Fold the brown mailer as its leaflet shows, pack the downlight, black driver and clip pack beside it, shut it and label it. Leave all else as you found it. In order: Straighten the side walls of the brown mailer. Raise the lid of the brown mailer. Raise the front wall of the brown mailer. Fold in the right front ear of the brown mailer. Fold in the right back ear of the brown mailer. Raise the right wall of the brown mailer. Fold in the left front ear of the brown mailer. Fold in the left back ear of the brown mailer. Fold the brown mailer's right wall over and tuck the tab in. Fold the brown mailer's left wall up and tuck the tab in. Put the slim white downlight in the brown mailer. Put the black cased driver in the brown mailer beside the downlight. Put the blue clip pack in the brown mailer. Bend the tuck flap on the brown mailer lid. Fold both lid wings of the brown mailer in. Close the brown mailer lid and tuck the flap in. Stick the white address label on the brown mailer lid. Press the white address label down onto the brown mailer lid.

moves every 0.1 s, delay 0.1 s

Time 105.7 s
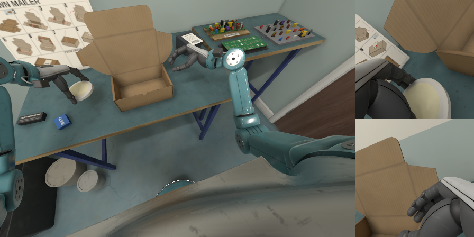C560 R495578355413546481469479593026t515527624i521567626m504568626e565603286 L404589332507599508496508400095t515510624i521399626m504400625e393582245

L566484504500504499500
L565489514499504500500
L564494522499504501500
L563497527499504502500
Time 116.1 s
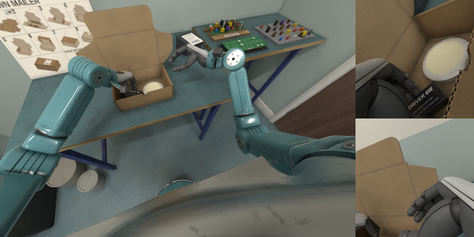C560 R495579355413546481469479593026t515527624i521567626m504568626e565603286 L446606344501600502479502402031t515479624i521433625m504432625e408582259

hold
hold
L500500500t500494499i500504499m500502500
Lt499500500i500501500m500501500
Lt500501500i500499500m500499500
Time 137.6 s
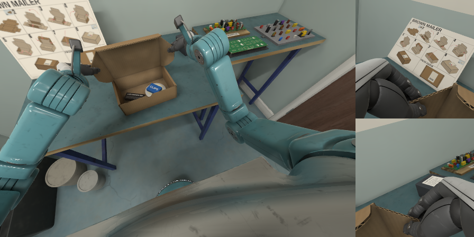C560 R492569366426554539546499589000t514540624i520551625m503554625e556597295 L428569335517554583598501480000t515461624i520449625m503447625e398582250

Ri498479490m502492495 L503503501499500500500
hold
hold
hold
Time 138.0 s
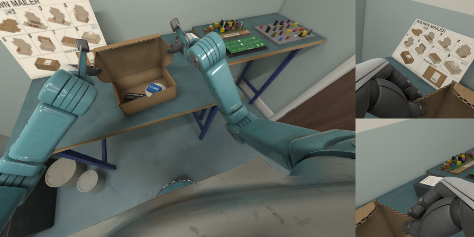C560 R492569364426554541548499588000t515540624i521551626m504553625e556597295 L430569335515553583598500483000t515461624i521449625m503448625e400582252

R494503491t503526488i497481491m500493497 L511504498t503474488i498518491m501509495
R490504484t502523490i497483492m500494497 L519505496t502478490i499516493m501507496
R486504483t502520491i498485493m500496498e498501498 L522504497t501480492i498514494m501506497
R484503486t501519493i498485494m500498499e502496504 L521504502t500482493i499514494m501505498
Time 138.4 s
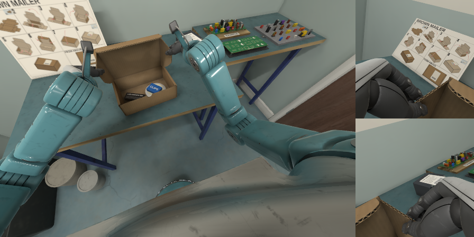C560 R491570361427554541549499587000t517539624i522552626m505552624e556598293 L432570334514554583599500483000t516461624i521448626m503449625e402583253

R484503489t499517494i496485494m500499500e500496504 L518504505t500485495
R484503490t495516494e496499501 L517505505499503499500t498487495i503517494m501507497
R489503490t495515494m500499500 L515505501t495488496
R495505489t496514495i497481493 L513506498t494488496i499519494
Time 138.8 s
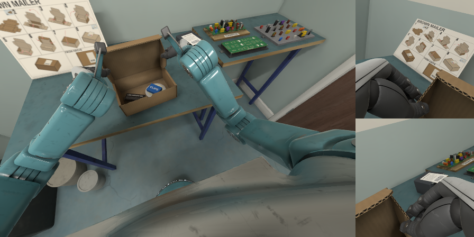C560 R487570358428554543550499586001t520539625i523558628m504553625e555598294 L437570334512554583599501485002t520461624i520442627m504446627e406584256

R498510488 L511510494t493488496m501507497
R500515488e505511485 L510515492i499519493m501506497e497507492
R501519489 L509518492e496507490
R501521491t500514495 L507520493
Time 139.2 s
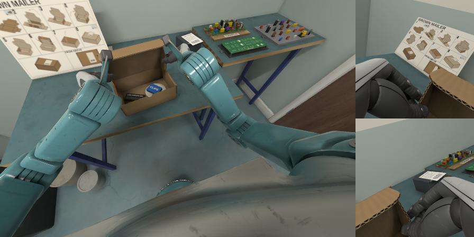C560 R488572354428554543550499586004t516538625i521560628m504555626e557601291 L439573331512554583599501485005t517463625i520441628m504446626e406586255

R501522494 L506522494t498485495m500505498
R501523495i499481493 L505524496t500485495i498518494
R500522497m500498499 L504522498m500504498
R499518498 L503518499
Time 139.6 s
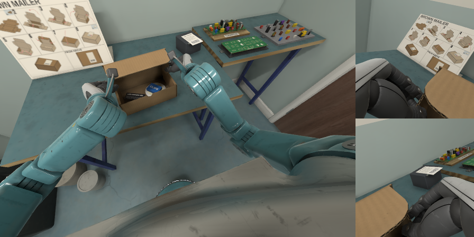C560 R490580351427554542550499587004t515537625i521559628m504554625e561604284 L440580327512553584599501485005t513464625i523442627m504446626e405589250

R498513499 L503513500
hold
Lt503485495
hold
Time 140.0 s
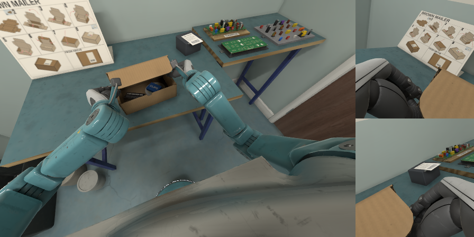C560 R491584351427554542549499587004t515537625i523558627m504553625e564606281 L440585326513553584599501484005t513464625i523442628m504447626e405591247

Rt501512496i498486495m500501500 L502503502t503486496m500503499
R496503499498497500500t500504499i499495499m500501500 L501503501t503487496i497516494m500502499
R497503499t500499500i500501500 L499503500t502489497i497515495m500501500
R498503499t500499500i500501500m500501500 L497503499t502489497e493497497
R499502498t500498500i500502500m500502500 L495502499i498514495
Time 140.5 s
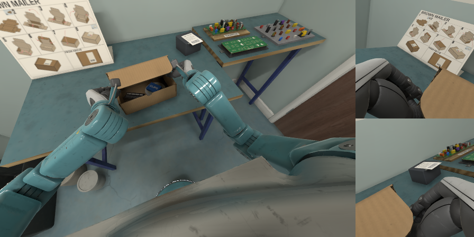C560 R491584350426554541548500587006t515536625i523560628m504554625e564606281 L440585326513554583599501484004t515465625i523443627m504448625e404591246

R501501496498497500500t500498499i500501499m500503500 L496501499t501490497i498513495m500503498
R504500494496496500500t500495500i500505499m500506500 L498501499t500491498
R511498494494494501500t500489499i500512498m500511500 L499501499m500502499
R519495496491491503500t500483499i499516497m500513500
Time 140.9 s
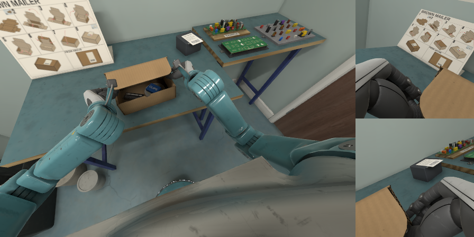C560 R492585348425555537545503589012t515533625i523562627m504557625e566605281 L439585325514554583598500483003t516465625i521445627m504449624e402590245

R528489508486487504500t500478497i499514498m500517500 Lt500490497i499510497
R535485521483483505500t500477497i499513500m500519501e534475527
R528483531481481506500t500479498i499513501m500517501
R514483536481481507500t500493500m500513500 Lt499492498
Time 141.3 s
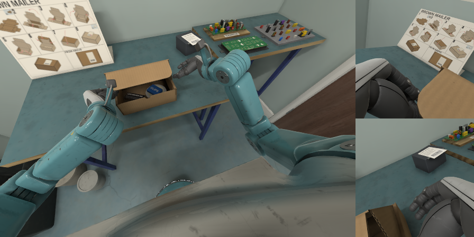C560 R502581350418555512528521594053t515509623i522579625m504576625e576600287 L438585325515554583598500482001t516464625i521446627m504450624e402590245

R495485540481481507500t500503502
R481489543482482507500
R475493539484484506500
R475496534486486504500
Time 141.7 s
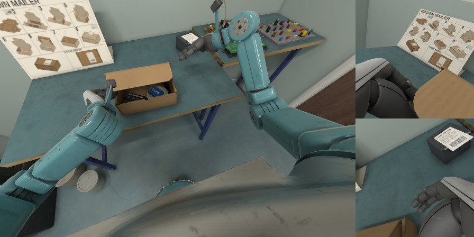C560 R502574365414545475499548588070t515503624i521588626m504588625e572586305 L438585325515554583598500482000t516464625i521447626m504450624e402590245

R475498529488488504500
R466505518489489504500
R456513507490490503500
R451520498491491502500
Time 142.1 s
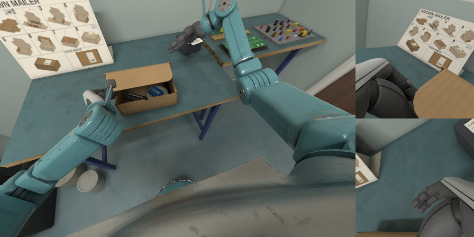C560 R491573376419531451479563575069t515505624i521589626m504589625e557569317 L438585325515554583598500482000t516464625i521447626m504450624e402590245

R453522494492493501500
R467521493495496501500
R484518493498498500500
R496516495499500500500 Lt498492497i500508497
